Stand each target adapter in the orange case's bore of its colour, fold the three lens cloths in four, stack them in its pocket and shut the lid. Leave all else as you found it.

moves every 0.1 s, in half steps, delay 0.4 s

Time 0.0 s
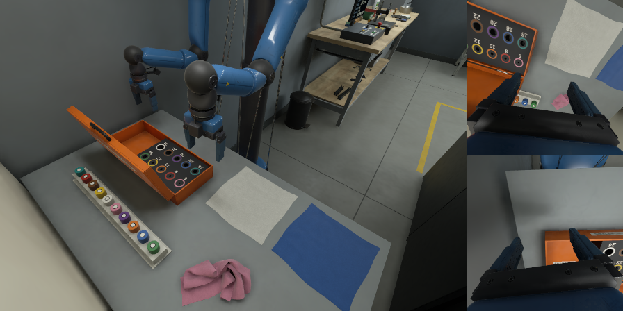C543 R401643484500600500586500450094e458599538 L481614377500600500586500449094e524579440

hold
R509500506
R520500513
R532498520
R538498526 L501498502
R540500529
R544500532
R546500532
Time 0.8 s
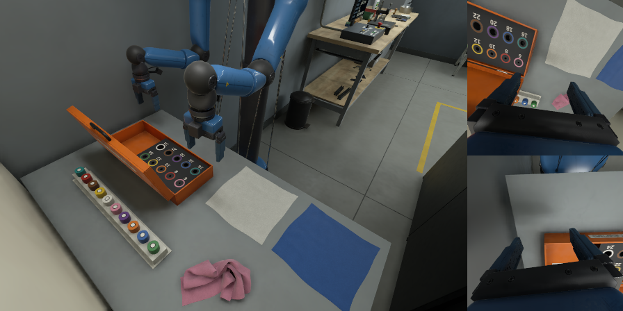C543 R405643487500600500586500450094e462599541 L481614377500600500586500449094e524579440

R549500533
R552500534
R553500535
R551500536
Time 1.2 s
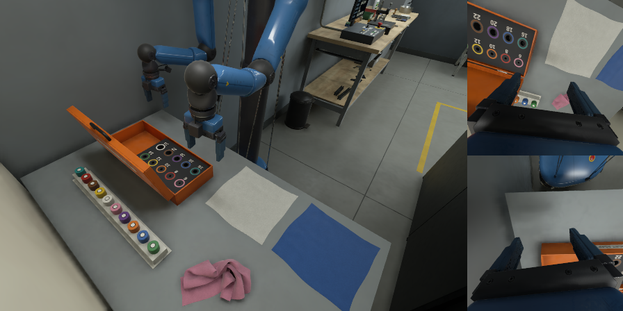C543 R415642494500600500586500449094e470598550 L481614377500600500586500449094e524579440

R552498538
R553498535
R553500535
R550500535
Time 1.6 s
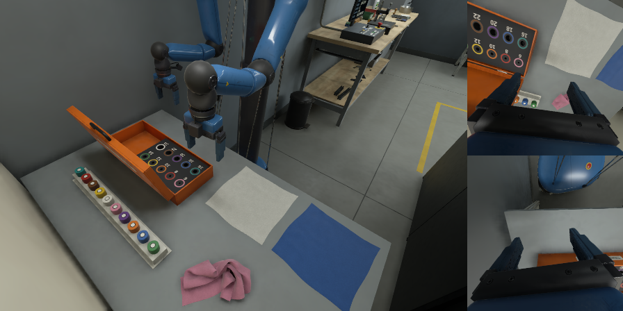C543 R426643502500600500586500450094e479595561 L481614377500600500586500449094e524579440

R546500532
R543500530
R540500529
R537500524
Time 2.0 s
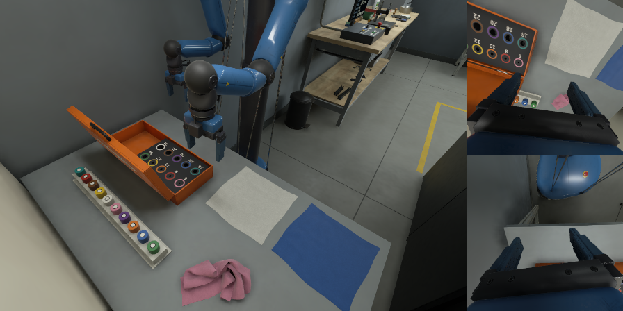C543 R438642509500600500586500449094e486590573 L481614377500600500586500449094e524579440

R533500522
R521500515
R510500508
hold
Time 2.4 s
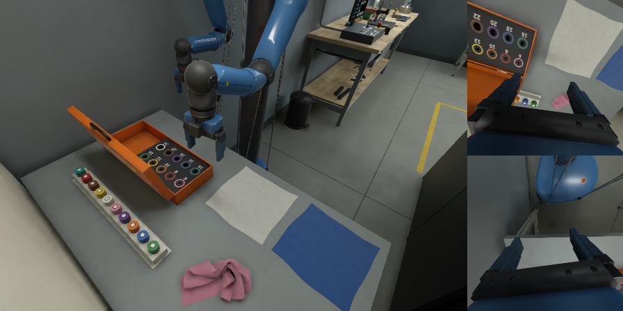C543 R448642516500600500586500450094e487584584 L481614377500600500586500449094e524579440

hold
hold
L502502499500504500500
R500500500 L501504497500508500497
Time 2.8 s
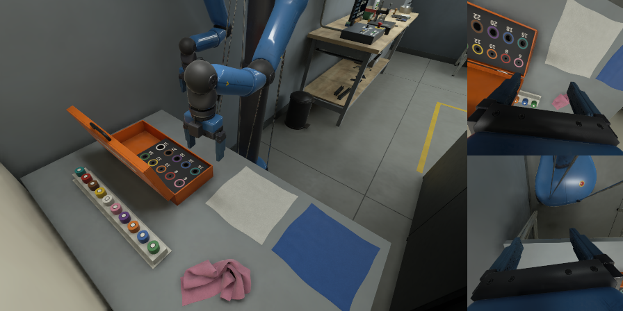C543 R450642518500600500586500450094e487582589 L481614377500600500586500449094e524579440

L500508496500514500500
L500510496500520500494
L500514493500524500500
L501516490500528500500
L501516490500530500500
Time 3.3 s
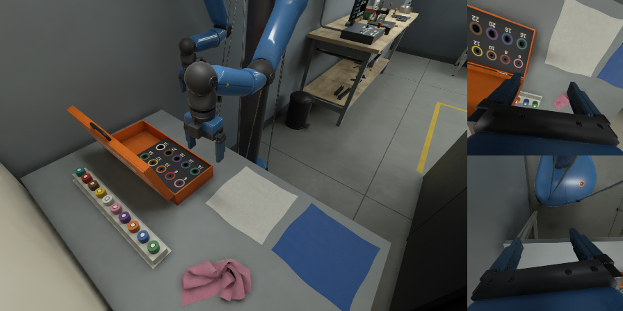C543 R450642518500600500586500450094e487582588 L481615377500600500583500444093e524579440

L501516490500530500495
L501516490500530500500
L501516490498530501497
L502516492498530501500
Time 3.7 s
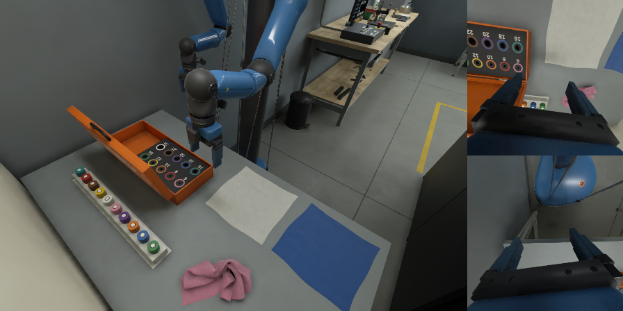C543 R450642518500600500586500450094e487582588 L481618375500600500570500428088e524578439

L502516492500528500497
L500516493500528500500
L499516491500530500497
L501518490500530500500
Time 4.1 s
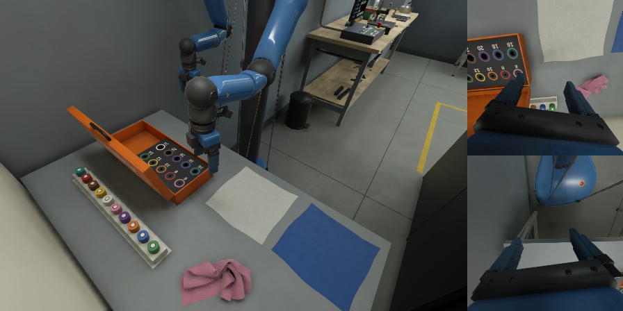C543 R450642518500600500586500450094e487582588 L481622373500600500551500414080e524578439

L501516490500530500500
L502516492500530500500
L501516490500528500495
L501516490500528500500
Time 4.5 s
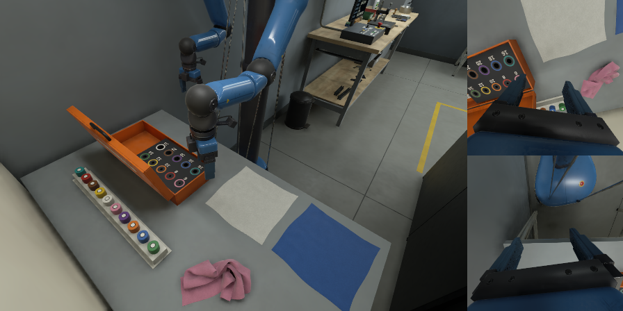C543 R450642518500600500586500450094e487582588 L481626371500600500530500405074e524577437

L499516491498530501497
L500518493498530501500
L502516492500530500497
L501516490500530500500
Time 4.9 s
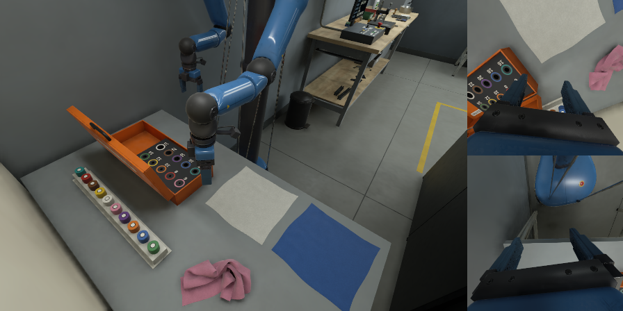C543 R450642518500600500586500450094e487582588 L481630368500600501508501400069e523576436

L501516490500530500497
L501516490500528500500
L501516490500528500497
L502516492500530500500
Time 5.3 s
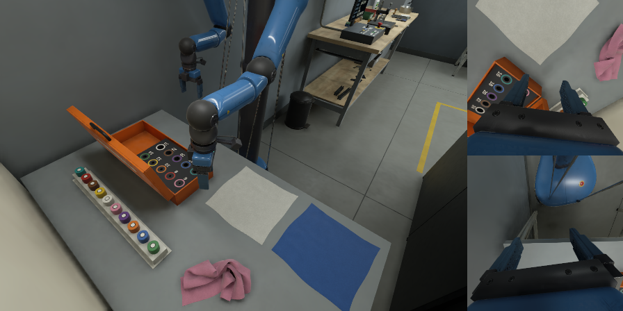C543 R450642518500600500586500450094e487582588 L481634366500600500481500402060e523574434

L501516490498530501500
L499516491498530501500
L500516493500528500495
L502514492500526500500
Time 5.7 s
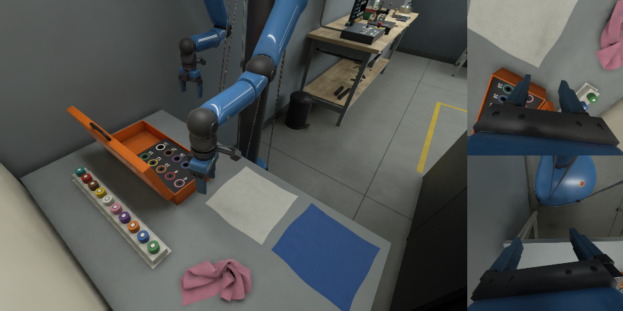C543 R450642518500600500586500450094e487582588 L482637364500600501462501407057e523572432

L500512493500522500500
L500508496500516500500
L501506497500510500500
hold
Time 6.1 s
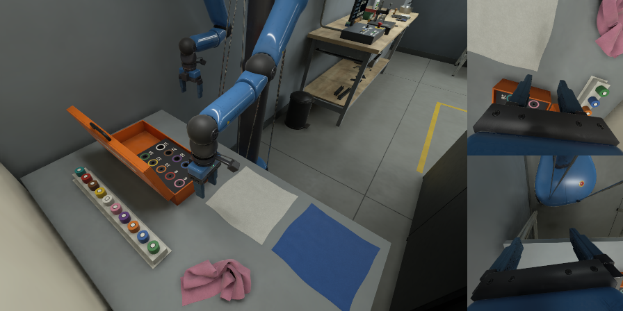C543 R450642518500600500586500450094e487582588 L482641362500600500443500418052e522570430

hold
hold
hold
L503500501 B500500499
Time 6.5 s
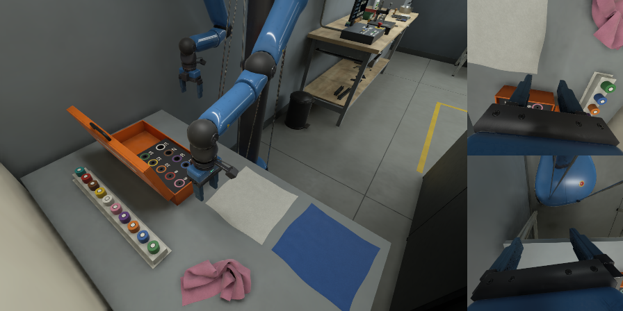C543 R450642518500600500586500450094e487582588 L482642361500600500436500423052e521569429

L508500502 B501501497
L511500503500498500500 B502501495
L515500502 B502501494
L517498501500496500500 B502502493
L520500502 B503502491
L524500504500496500500 B504502490
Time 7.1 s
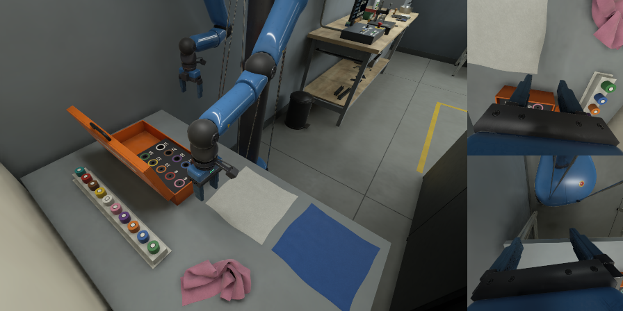C543 R450642518500600500586500449094e487582588 L482643362500600500436500423052e522570429

L528500503500494500500 B504503489
L529500505499494498500 B504503487
L533500503500494500500 B504503485
L536500505500494500500 B505503484
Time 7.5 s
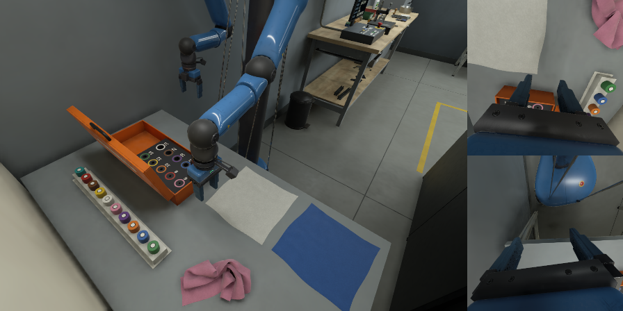C543 R449642518500600500585500447094e489582587 L482642362500600500436500423052e522574430

L538498507500494500500 B506504484
L540500508500494500500 B506504483
L543500504500492500500 B506505482
L545500504502492499500 B506505480
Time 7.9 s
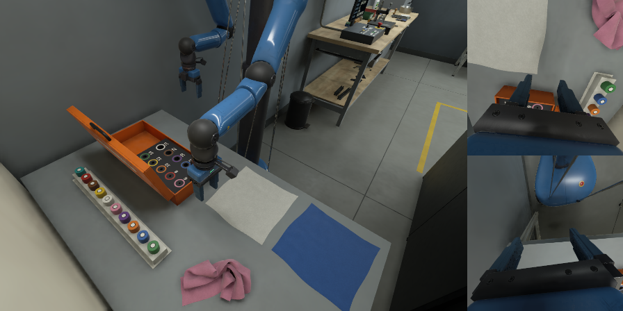C543 R449642519500600500582500443094e491582586 L482642362500600500437500423052e523578430

L548500508502492499500 B507505480
L548500508500492500500 B507504479
L550500509500492500500 B507504478
L550500509499492498500 B507505477
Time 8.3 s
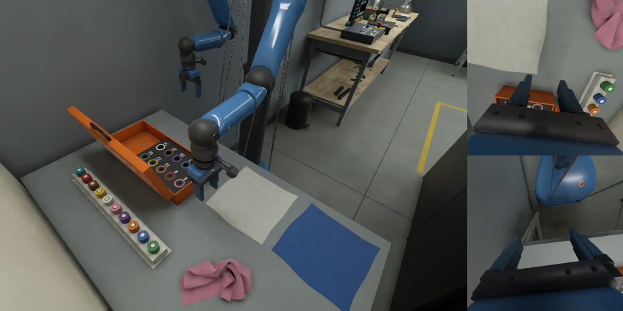C543 R449642519500600500579500438094e495582584 L482642361500600500437500423052e523582430

L552500507499490498500 B508505477
L554500506500490500500 B508505477
L556502507500490500500 B508506477
L555502508502490499500 B508506476
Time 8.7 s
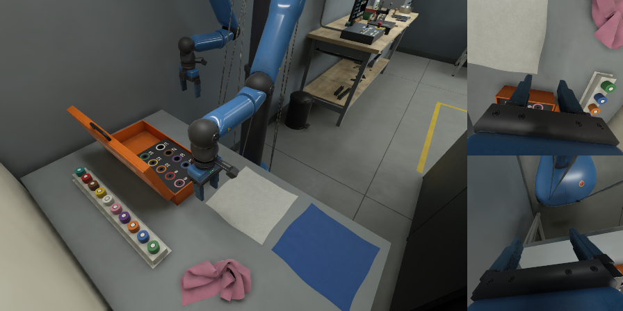C543 R448642520500600500574500433094e499582582 L482642362500600500436500423052e523587431

L555500508502490499500 B508505476
L555498508500492500500 B508505476
L554500511500492500500 B508506476
L553500509500490500500 B508506476
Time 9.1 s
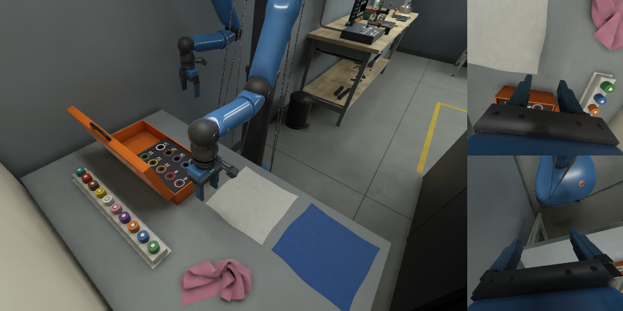C543 R448642521500600500569500428094e502582579 L482643362500600500437500423052e522591430

L555500508500490500500 B508505476
L555500508500490500500 B508505476
L552500507499492498500 B507505477
L552500507499492498500 B507505478
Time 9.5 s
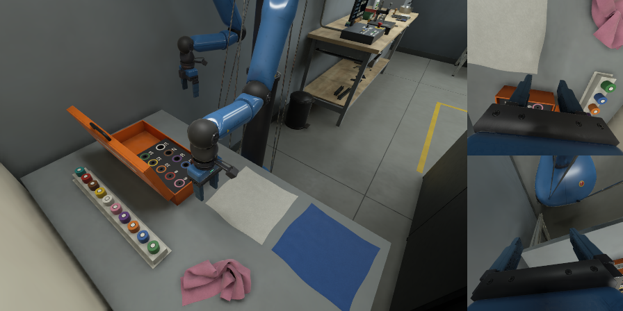C543 R447642523500600500563500422094e506582576 L482642362500600500436500423052e521593431

L552500507502490499500 B507505478
L548498508502492499500 B507505479
L545500507500492500500 B507505480
L545500504500492500500 B507504480
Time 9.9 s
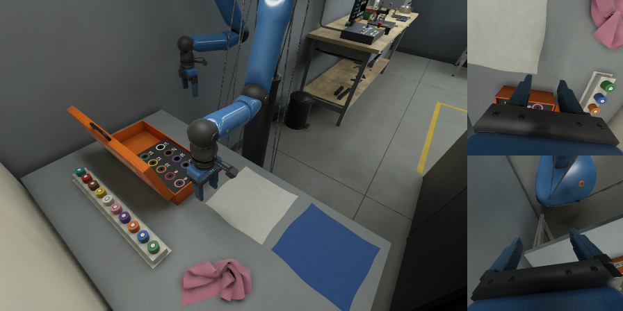C543 R447642524500600500557500418094e510582573 L482643362500600500436500423052e520596432

L544500506500492500500 B506504481
L539500506499494498500 B506504483
L538500507499494498500 B505504484
L535498506500494500500 B505503484
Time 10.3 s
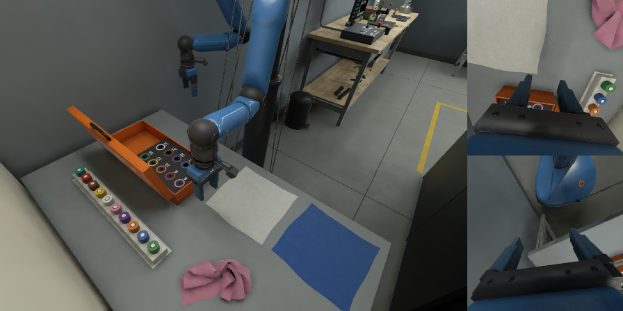C543 R447642524500600500553500415094e512582570 L482643362500600500436500423052e518597432

L534500505500494500500 B505503485
L531500504500494500500 B505503487
L525500503 B504503489
L523500502500496500500 B503502490
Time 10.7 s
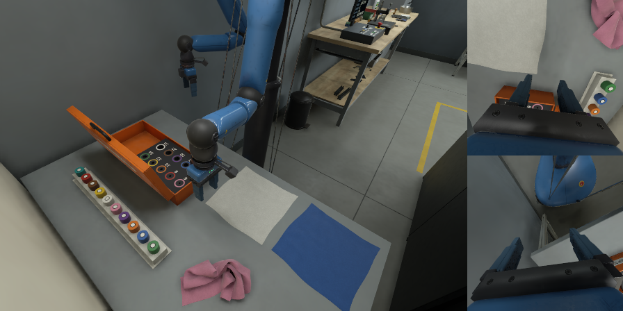C543 R447642525500600500548500412094e515582567 L482642362500600500436500423052e516598433

L521500503500496500500 B503502491
L518498505500496500500 B502502492
L514498503 B502502494
L510500501 B501501495
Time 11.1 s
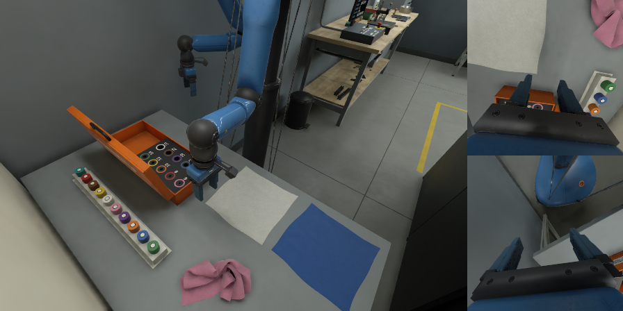C543 R446642526500600500545500411094e516582565 L481643362500600500436500423052e514598433

L507500500
B501500498
hold
hold
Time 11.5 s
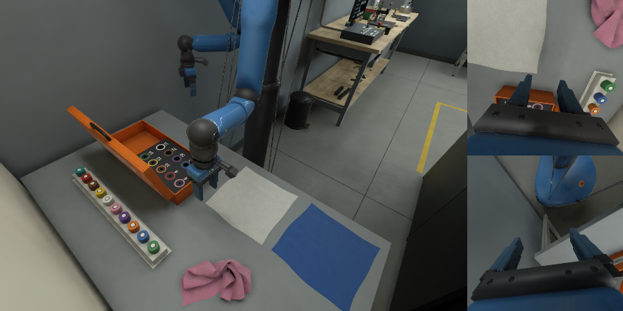C543 R447642526500600500543500410094e517582564 L481642362500600500436500423052e514598434

L500500500
L502500499500498500500
hold
hold
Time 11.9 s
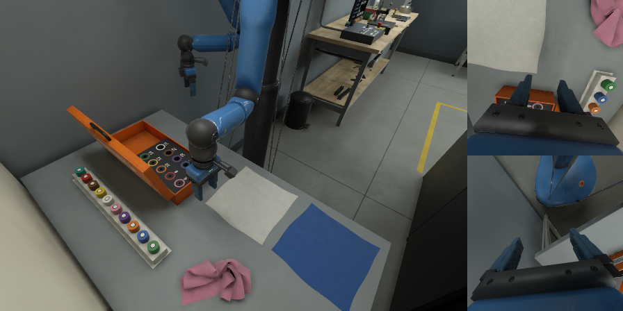C543 R446642526500600500543500410094e517582564 L481642362500600500436500424052e513598434

hold
L494500494
L486500485
L476502473
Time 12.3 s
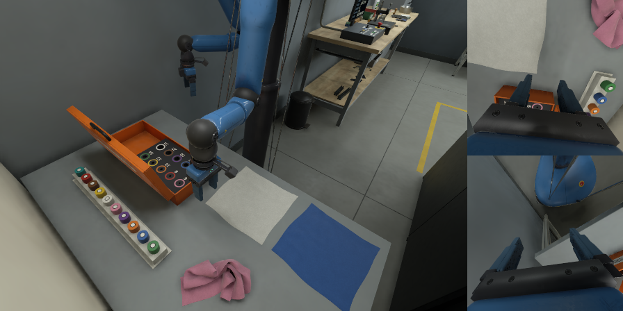C543 R446642526500600500543500410094e517582564 L481642362500600500436500423052e513598434

L466504460
L456504449
L449504442
L448504440
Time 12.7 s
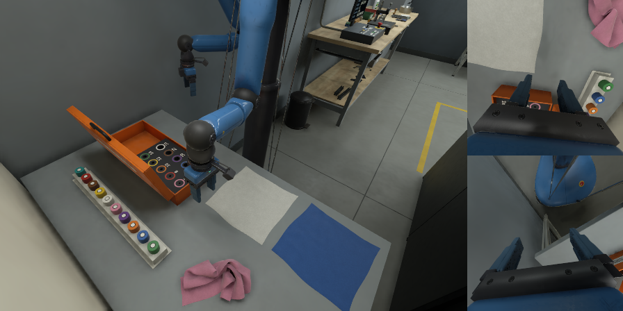C543 R446642526500600500543500410094e517582564 L478643358500600500436500423052e511598430

L447504441
L448506443
L449510445
L446518449
